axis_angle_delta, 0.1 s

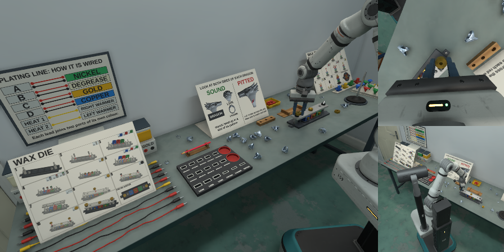R 151 -445 97, 0 0 -100, 94 -34 0, 29. Base. Camera 722 513 670, 1 -85 -53, -100 4 -9

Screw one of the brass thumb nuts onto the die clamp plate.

position: -1.2 -2.4 1.2; rotation: -0.03 0.02 1.00 12.0; gripper: 1.8
base: 0.0 0.0 0.0
